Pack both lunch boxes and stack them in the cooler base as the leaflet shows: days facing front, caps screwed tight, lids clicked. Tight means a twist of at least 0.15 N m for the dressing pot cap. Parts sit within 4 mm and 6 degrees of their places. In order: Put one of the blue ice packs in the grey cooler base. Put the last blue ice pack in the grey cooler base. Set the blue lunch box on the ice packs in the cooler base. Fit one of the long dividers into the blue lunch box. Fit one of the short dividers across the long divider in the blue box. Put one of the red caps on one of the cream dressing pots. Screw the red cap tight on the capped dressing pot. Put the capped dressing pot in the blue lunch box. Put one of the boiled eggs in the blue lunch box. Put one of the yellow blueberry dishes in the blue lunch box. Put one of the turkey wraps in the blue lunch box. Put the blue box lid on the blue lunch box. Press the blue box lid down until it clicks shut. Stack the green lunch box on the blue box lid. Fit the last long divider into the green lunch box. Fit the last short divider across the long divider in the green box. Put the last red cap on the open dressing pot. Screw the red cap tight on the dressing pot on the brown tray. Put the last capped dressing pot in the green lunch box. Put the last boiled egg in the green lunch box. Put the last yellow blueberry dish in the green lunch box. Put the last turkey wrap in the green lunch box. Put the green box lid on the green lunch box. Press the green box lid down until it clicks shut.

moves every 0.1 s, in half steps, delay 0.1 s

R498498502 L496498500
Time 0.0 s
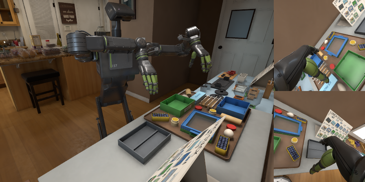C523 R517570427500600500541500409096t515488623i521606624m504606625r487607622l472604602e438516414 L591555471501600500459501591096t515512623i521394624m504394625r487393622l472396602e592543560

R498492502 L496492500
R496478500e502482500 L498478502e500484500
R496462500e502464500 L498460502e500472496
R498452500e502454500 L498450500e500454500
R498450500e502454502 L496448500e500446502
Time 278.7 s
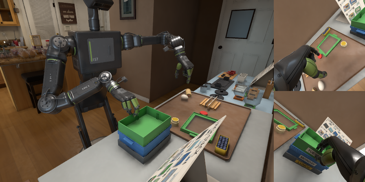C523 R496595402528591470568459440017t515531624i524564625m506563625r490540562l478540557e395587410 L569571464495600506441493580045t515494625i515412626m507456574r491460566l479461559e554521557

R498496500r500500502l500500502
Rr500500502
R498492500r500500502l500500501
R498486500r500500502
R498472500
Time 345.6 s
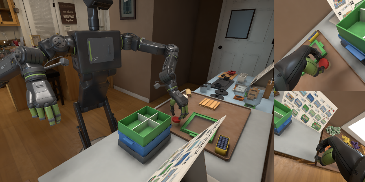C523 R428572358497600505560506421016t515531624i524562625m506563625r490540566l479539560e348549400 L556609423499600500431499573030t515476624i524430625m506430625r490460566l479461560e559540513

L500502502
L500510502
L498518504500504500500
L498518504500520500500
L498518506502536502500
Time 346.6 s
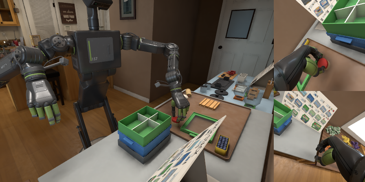C523 R428572358497600505560505421016t515531624i524562625m506563625r490540566l479539560e348550400 L555611422499600500471500596029t517476624i524430625m506434623r490460566l479461560e559537516

L504542510504560500500t498487498i499506499m500502501
L504542510502562502500t497488498m500500501r500500497l500500497
L504542510502558502500t495489498r500500497l500500498
L504544510502544500500t495491499i500504499m501498502r500500497l501500498
L502544512502530500500t494494499i500503499r500500497l501499498
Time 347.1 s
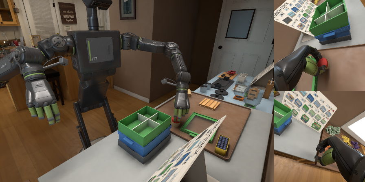C523 R427572359497600504560505420016t515531624i524562625m506563625r490540566l479539560e348550400 L555611422500600501525500597026t522475624i523431625m506436622r490460562l479461556e559537514

L502544512502524500500t493495499m501497502r500500497l500499498
L504502498500498500500t493496500i500503500m500496502r500499498l500500498
Ll500499498
Lr499499499l500499499
Lt499496499i500502499m500500501r499499499
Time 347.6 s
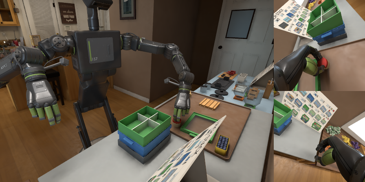C523 R428572358497600505560506421016t515531624i524562625m506563625r490540566l479539560e348550400 L556611421500600500534500594025t516473624i523433625m506433624r491460558l479460553e559539513

Li500502500r499498499
Lr500499500
L500496506t499497500i500501500m500499501r500500501l500500501
L500486506t499501500i500498500m500497501r500500502l501502503
L500468502t499504501i500496500m500496501r500501506l501502506
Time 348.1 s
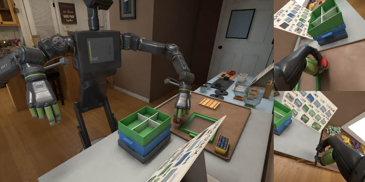C523 R428572358497600505560506421016t515531624i524562625m506563625r490540566l479539560e348549400 L556611421500600500534500594025t516473624i524433625m506433624r490458558l479459552e559538513

L498452502t500505500m500496500r500501506l500501503
L498462502r500500504l500500502
L500484502t500502500r500500502l500500502
Lr500500502
Ll500500502
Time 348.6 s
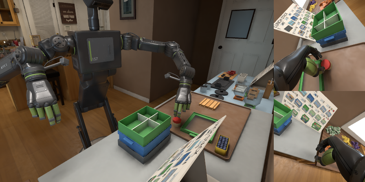C523 R428572358497600505560506421016t515531624i524562625m506563625r490540566l479539560e348549400 L556604422500600500534500594034t515478624i524429625m506428625r490459565l479461558e560535515

hold
hold
hold
L496498502
hold
hold
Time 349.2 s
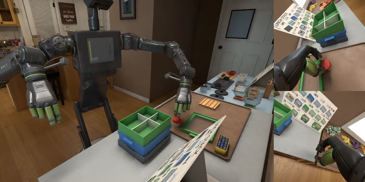C523 R428572358497600505560506421016t515531624i524562625m506563625r490540566l479539560e348549400 L556604422500600500534500594035t515478624i524429625m506428625r490459566l478461559e560535515

hold
Lt500502501i500496501m500502499
Lt500511502i498486502m499515490
Lt500523501i496478501m499524474
Lt500526499i495473498m500524458
Lt500523497i494481497m501513466
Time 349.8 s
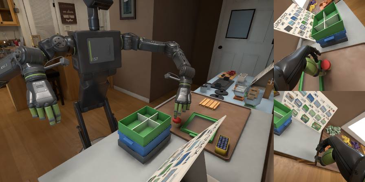C523 R428572358497600505560506421016t515531624i524562625m506563625r490540566l479539560e348549400 L556604422500600500534500594050t515495626i521410627m505449605r490459566l478461559e560535515

Li495489497m501501480
Lm501500491
hold
Lt500494501i500503501
L500498504500488500500t500483501i500511501
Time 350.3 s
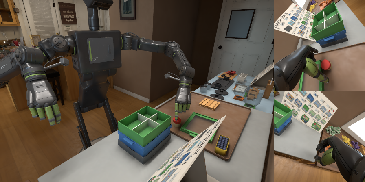C523 R428572358497600505560506421016t515531624i524562625m506563625r490540566l479539560e348549400 L556604422500600500534500594071t515512623i515395624m506456575r490459566l478461559e560535515

L500498504500474500500i500511501e504480504
L500496502500460500500t500488500i500513500
L500496502500450500500t500494500i500505500e502484506
L500498504500444500500i500506500e500504508
L500500502500440500500t500495500m500500499
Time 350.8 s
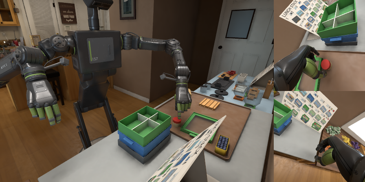C523 R428572358497600505560506421016t515531624i524562625m506563625r490540566l479539560e348549400 L556603422500600501501499600044t515493624i515411625m506456575r490459566l478461560e560531517

L500502502500438498500t500499500i500502500
L500498500498438498500i500502500
L500498500498444498500i500501500
L500496502498454498500t500501500
L500498502498468500500
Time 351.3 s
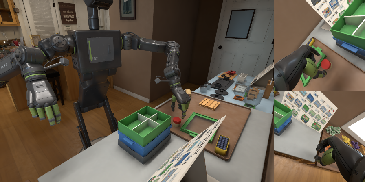C523 R428572358497600505560506421016t515531624i524562625m506563625r490540566l479539560e347549400 L556604422500600500449500586041t515491624i515414625m506456574r490459566l478461560e560535516

L498498502500480500500
L500498502500488500500
L500498502500496500500
hold
hold
L500514502t500498500i500503500
